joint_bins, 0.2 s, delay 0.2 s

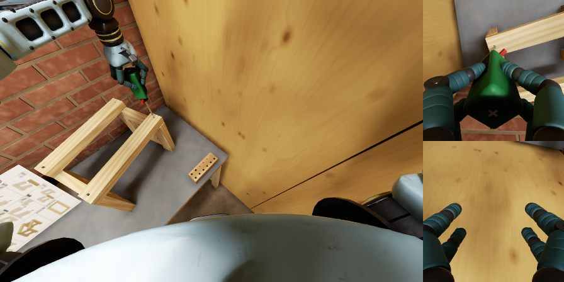R joints 157 3 -118 65 131 -105 -4, 444 -61 1558, 35 -28 -90, 64 77 1, 78, tips 19 -47 131, 19 47 131, -19 47 131, -19 -47 131. L joints 108 27 -109 61 108 -88 -18, 598 199 1257, 3 0 -100, -64 77 -2, 16, tips 21 15 128, 19 -17 129, -19 -16 129, -19 17 129. Torso joints 911. Base. Camera 120 -9 1596, 51 -7 -86, -13 -99 0

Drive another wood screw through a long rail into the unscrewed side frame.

128 128 128 128 128 128 128 177 128 128 128 128 128 128 128 128 128 128 128 128 127 127 128 125 128 128 126 3 128 128 128 128 128 128 128 128 128 128 128 128 128 128 128 128
